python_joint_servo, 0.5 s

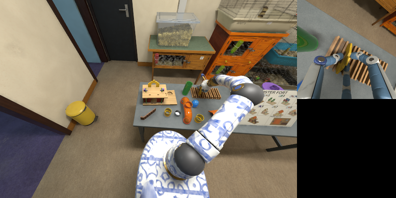R joints 47 60 29 74 -17 28 67, 670 -290 86, 47 1 -88, 0 -100 -1, 21, tips 0 -18 146, 17 10 147, -16 9 147. Torso joints 530. Base. Camera 13 156 784, 58 4 -82, 7 -100 0
arm.servo_j([0.828, 1.046, 0.509, 1.284, -0.301, 0.484, 1.166])
arm.gripper.move(0.021)
arm.move_thumb(0.000, -0.018, 0.146)
arm.move_index(0.017, 0.010, 0.147)
arm.move_middle(-0.016, 0.009, 0.147)
torso.move(0.530)
base.move(0.000, 0.000, 0.000)

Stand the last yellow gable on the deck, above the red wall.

arm.servo_j([0.840, 1.062, 0.535, 1.280, -0.354, 0.480, 1.200])
arm.gripper.move(0.000)
arm.move_thumb(0.000, -0.010, 0.146)
arm.move_index(0.009, 0.006, 0.147)
arm.move_middle(-0.007, 0.004, 0.147)
torso.move(0.531)
